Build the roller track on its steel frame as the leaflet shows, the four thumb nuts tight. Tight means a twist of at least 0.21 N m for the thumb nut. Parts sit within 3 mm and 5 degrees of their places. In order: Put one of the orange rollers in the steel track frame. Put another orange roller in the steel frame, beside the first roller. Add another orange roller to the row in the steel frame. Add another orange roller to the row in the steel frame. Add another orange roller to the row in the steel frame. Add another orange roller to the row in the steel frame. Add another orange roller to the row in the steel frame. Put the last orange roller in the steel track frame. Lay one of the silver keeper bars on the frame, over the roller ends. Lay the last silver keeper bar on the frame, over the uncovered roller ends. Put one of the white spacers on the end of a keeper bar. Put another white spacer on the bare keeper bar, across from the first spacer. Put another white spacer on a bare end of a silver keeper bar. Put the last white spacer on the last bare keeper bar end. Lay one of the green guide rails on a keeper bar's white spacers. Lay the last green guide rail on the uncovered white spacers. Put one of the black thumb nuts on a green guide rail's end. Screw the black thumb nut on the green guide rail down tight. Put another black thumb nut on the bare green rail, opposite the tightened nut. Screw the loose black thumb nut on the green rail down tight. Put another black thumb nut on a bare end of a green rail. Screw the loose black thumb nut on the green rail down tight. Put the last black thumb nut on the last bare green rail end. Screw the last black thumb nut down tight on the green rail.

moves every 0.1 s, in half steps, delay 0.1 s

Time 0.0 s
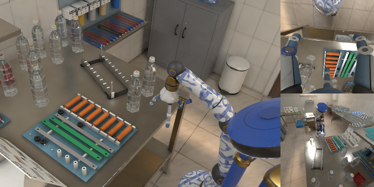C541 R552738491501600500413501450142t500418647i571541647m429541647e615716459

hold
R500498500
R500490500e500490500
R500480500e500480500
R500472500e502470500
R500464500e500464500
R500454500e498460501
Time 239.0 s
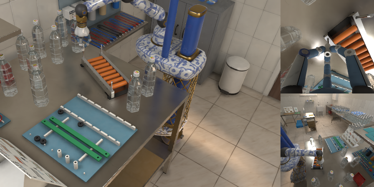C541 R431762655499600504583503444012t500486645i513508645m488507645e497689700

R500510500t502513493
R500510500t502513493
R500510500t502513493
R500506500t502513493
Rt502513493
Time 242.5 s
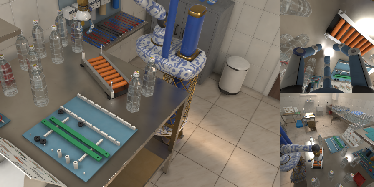C541 R434730658499600500556500417035t500474647i522513647m478513646e504681700

R538414537500526498500
R535448534500516498500
R523478522
hold
hold
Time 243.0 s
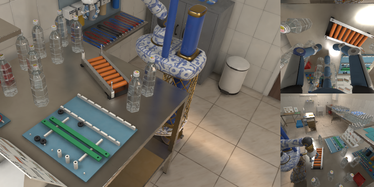C541 R441714666500600500541500409035t500474647i522513647m478513646e510673704

hold
hold
B498500500
B492499500
B485499500
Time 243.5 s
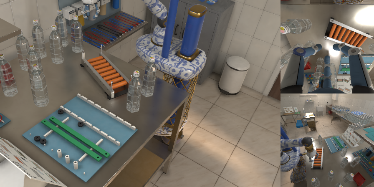C541 R442714666500600500541500409035t500474647i522513647m478513646e510674703

B479499500
B473498500
B466498500
B459497500
B455497500
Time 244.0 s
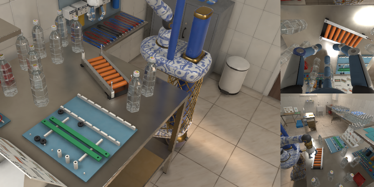C541 R452714660500600500541500409035t500474647i522513647m478513646e521674697

B449497500
B444496500
B440496500
B436496501
B433496501
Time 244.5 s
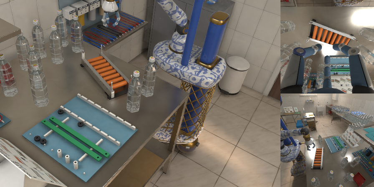C541 R477714645500600500541500409035t500474647i522513647m478513646e545674683

B430495500
R502498500 B428495500
B426495500
B426495500
B425495500
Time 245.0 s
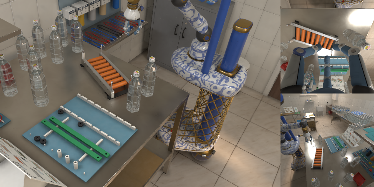C541 R509714625500600500541500409035t500474647i522513647m478513646e577674663

B426495500
B429495501
B429495500
B432496500
B435496500
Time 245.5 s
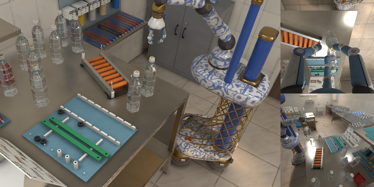C541 R546714603500600500541500409035t500475647i522513647m478513646e617673640

B437496500
B442496501
B447496501
B452497500
B456497500
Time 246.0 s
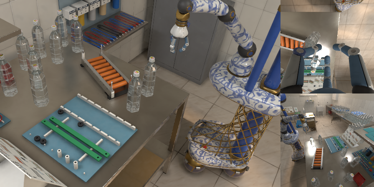C541 R572714587500600500542500409035t500475647i522513647m478513646e643674624

B464498500
B469498500
B476498500
B482499500
B489499500
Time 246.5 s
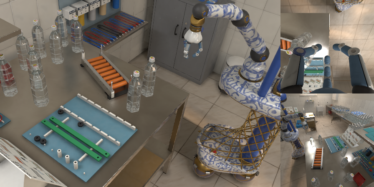C541 R587714579500600500541500409035t500475647i522513647m478513646e655674617

B495500500
B499501500
B500504500
B501507500
B501511500
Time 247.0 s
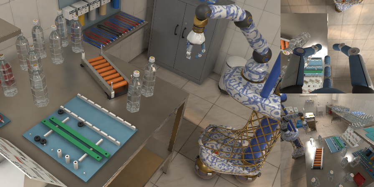C541 R589714577500600500541500409035t500475647i522513647m478513646e657674615

B501514500
B501517500
B501519500
B502522500
B502525501
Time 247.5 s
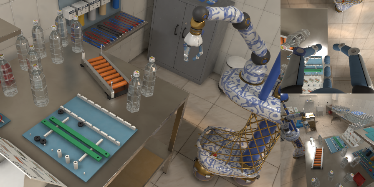C541 R583714570500600500541500409035t500475647i522513647m478513646e650674607

B501528501
B501530500
B502533500
B502535501
B502538500
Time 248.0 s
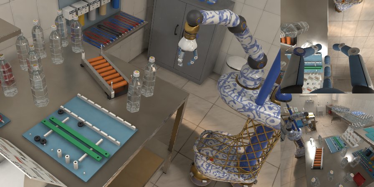C541 R575714558500600500542500409035t500475647i522513647m478513646e643674597

B502540500
B502542501
B503543501
B503545500
B503547500
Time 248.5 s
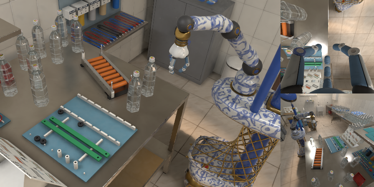C541 R562714541500600500542500409035t500475647i522513647m478513646e630674579

B502548501
B502550501
B503549500
B503551500
B503552501
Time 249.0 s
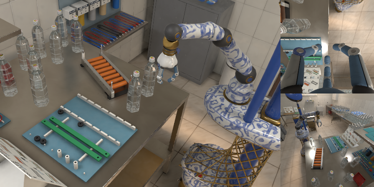C541 R546714520500600500542500409035t500475647i522513647m478513646e614674559

B503552501
B503552501
B503552500
B503552500
B502551501
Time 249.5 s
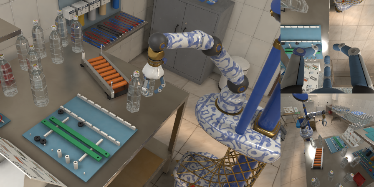C541 R529714498500600500542500409035t500475647i522513647m478513646e597674536

B502552501
B503550501
B503550500
B503548500
B503547501
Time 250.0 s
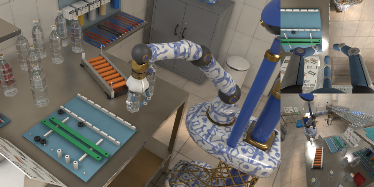C541 R513714476500600500542500409035t500475647i522513647m478513646e581674514

B502546501
B502545500
B502543500
B503541501
B503539501
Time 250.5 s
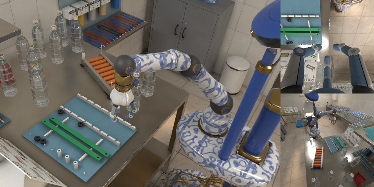C541 R498714456500600500543500410035t500475647i522513647m478513646e566674495

B502537500
B501534500
B502532500
B502529501
B501527500
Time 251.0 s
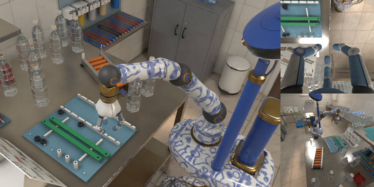C541 R487714440500600500543500410035t500475647i522513647m478513646e554674479

B501524500
B501522500
B501518501
B501516500
B501513500
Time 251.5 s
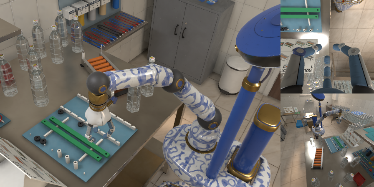C541 R479714430500600500543500410035t500475647i522513647m478513646e547674469

B501509500
B500506500
hold
hold
hold
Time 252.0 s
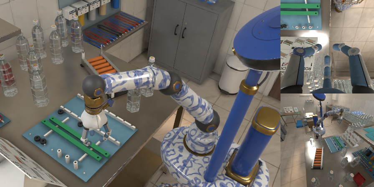C541 R476714426500600500543500410035t500475647i522513647m478513646e544674465

hold
hold
R492516508
R481538518
R465566530
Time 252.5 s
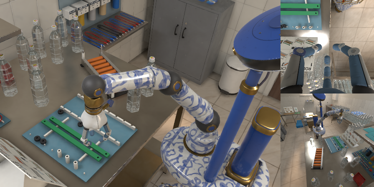C541 R475716428500600500543500410035t500475647i522513647m478513646e543674467

R457586539500502500500
R452598543
R451604545500502502500
R452608543
R452610543500502502500
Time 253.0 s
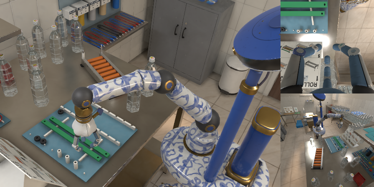C541 R465738437501600500542500409035t500475647i522513647m478513646e538678472

R452612542
R457612539
R463610534500502502500
R468604527
R480580515
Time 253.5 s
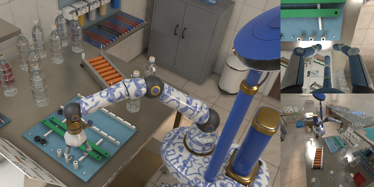C541 R453771448501600500541499409035t500475647i522513647m478513646e526693477

R492554508
R497528503
hold
hold
hold
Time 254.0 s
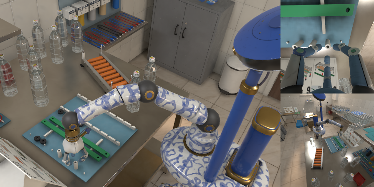C541 R451781450500600500540500409035t500475647i522513647m478513646e525696477

hold
R502510500
R502524500502498500500
R502530500
R500532498
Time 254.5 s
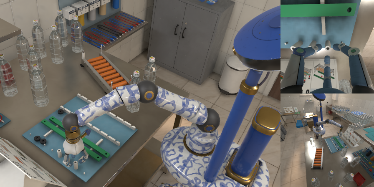C541 R451785450500600500541500409035t500475647i522513647m478513646e524697477

R500528500
R500524500
R500514500
hold
hold
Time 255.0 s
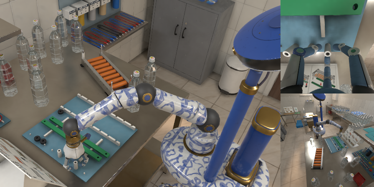C541 R451790450500600500541500409035t500475647i522513647m478513646e523700477

hold
Rt500506500i495497500m504497500
Rt500511500i490494500m509495500
Rt500503499i496497498m504498499
Rt500511495i486492493m513492494
Rt500503500i497498500m502498500
Rt500500501i502501502m498501502
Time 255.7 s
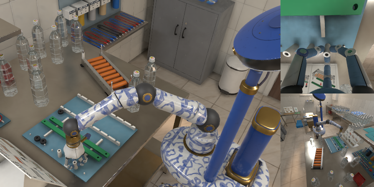C541 R451790450500600500541500409014t500484645i513507644m487508644e523700477

Rt500505498i494496497m507496497
Rt500514492i482489487m518490488
hold
Rt500512493i484491490m514492491
Ri484491490m514492491
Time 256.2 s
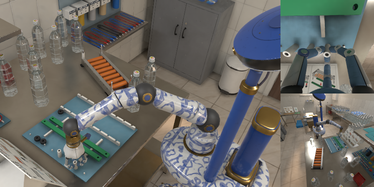C541 R451790450500600500541500409012t500485645i512507644m488507644e523700477

Rt500513493i483490489m515492491
Rm516491491
Ri482489488m516491490
Rt500514493m517491490
R500488500t500515492i481488487m518490489
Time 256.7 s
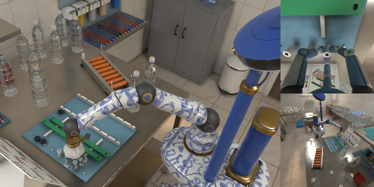C541 R451790450500600500541500409012t500485645i512507644m488507644e523700477

R500468500
R502438500500498500500t500515491i480488486m518490488
R502406500500494500500t500516491m519490488
R504382499500492500500i479487485
R506372500500488500500t500518490i477486483m521488486
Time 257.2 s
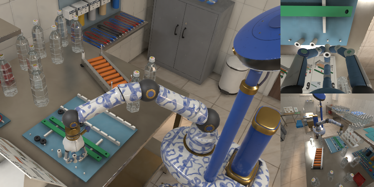C541 R452771450499600500544501410012t500486645i512507644m488507644e527692477

R510370501500486500500
R515368500500484498500
R520370501500484498500
R527370501500484498500
R537374499500486498500
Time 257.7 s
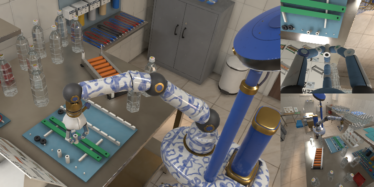C541 R455740450499600500555501417012t500486645i512507644m488507644e532685476

R548384498500488498500
R552410499500490498500
R547446502500494498500
R532476502500496498500
R516490500t500518489i478485482m521489487
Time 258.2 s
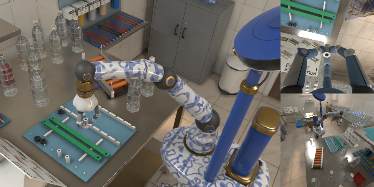C541 R466717450499600501562501422012t500486645i512507644m488507644e540676476

hold
hold
hold
B500499500
B500496500
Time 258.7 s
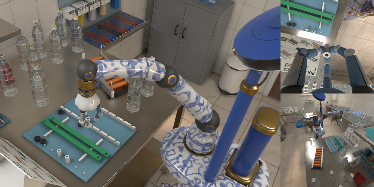C541 R468716450500600501563500422012t500486644i512507644m488507644e542674476

B500490500
B500485499
B500480499
B500475499
B500469499
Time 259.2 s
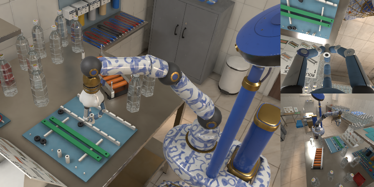C541 R472716457500600501562500422012t500486644i512507644m488507644e547674484

B500465499
B500460499
B500456499
B500453499
B500449498
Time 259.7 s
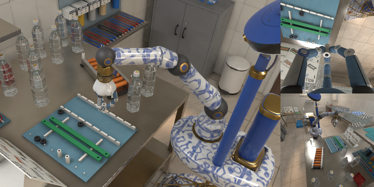C541 R485716476500600501562500422012t500486644i512507644m488507644e559674502

B499445498
Ri478484482m520489487 B499443498
B500440498
B500437498
B500435498
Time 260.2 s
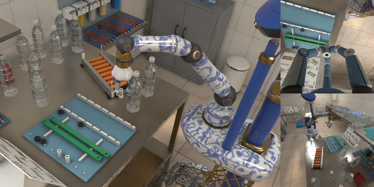C541 R500716500500600501562501421012t500486644i512506644m488507644e573674523

B500435498
B500433498
B500432498
B500430498
B500432498
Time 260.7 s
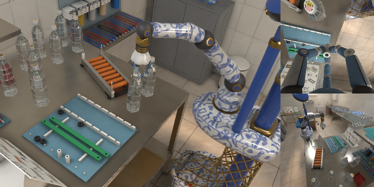C541 R523716534500600501561500421012t500486644i512506644m488507644e597674559

B499432498
B499435498
Rt500519489m519489488 B500434498
B500437498
B500439498
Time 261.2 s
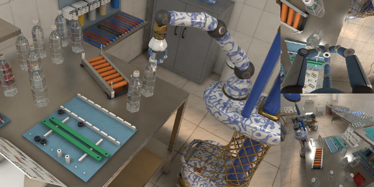C541 R543716564500600501560500420012t500486644i512506644m488507644e618674588

B500443498
B500444498
B500448498
B500452499
B500455499
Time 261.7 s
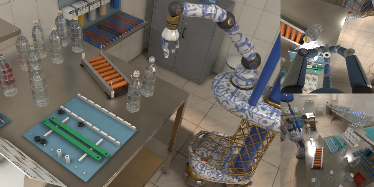C541 R559716588500600501560500420012t500486644i512506644m488507644e634674612

B500460498
B500465499
B499469499
B499474499
B500479499
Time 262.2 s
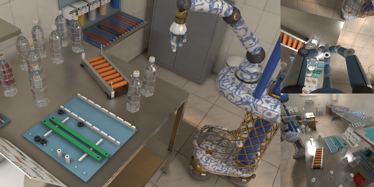C541 R569716603500600501559500420012t500486644i512506644m488507644e644674625

B500484500
B500489500
B500494500
B501498500
B504500500
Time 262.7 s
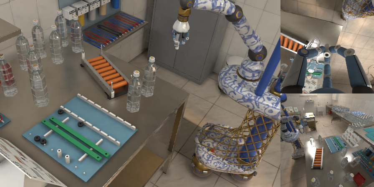C541 R573716608500600501559500420012t500486644i512506644m488507644e648674631

B508501500
B513501499
B517501499
Rt501519488i477484481m518489489 B520502500
R500500500 B524502500
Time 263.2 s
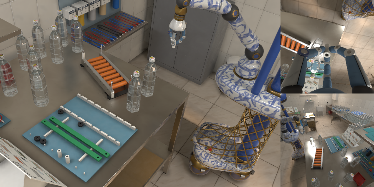C541 R567716612500600501559500419012t500486644i512506644m488507645e642674635

B528502499
B531502499
B534502499
B536502499
B539502499
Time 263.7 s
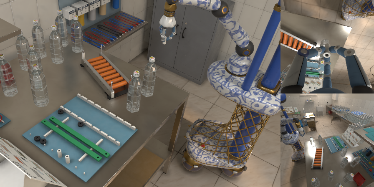C541 R554716620500600501559501419012t500486644i511507644m487507645e631674642

B541502499
B544502500
B545503499
B546503499
B547503499
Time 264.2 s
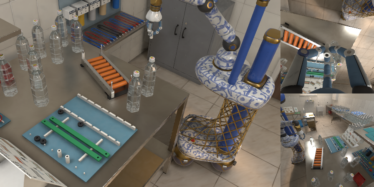C541 R535716634500600501559500419012t500486644i511507644m487507645e612674655

B547502499
B547503499
B547503499
Rt501519489i478483481m519490489 B547503499
B546502499
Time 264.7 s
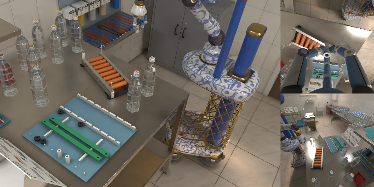C541 R513716648500600501559500419012t500486644i511507644m487507645e591674669

B544502499
B542502499
B540503499
B538503499
B535502499
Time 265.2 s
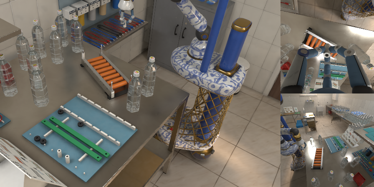C541 R494716661500600501558500419012t500486644i511507644m487507645e571674682

B532501499
B529501500
B526502500
B522502499
B517501499
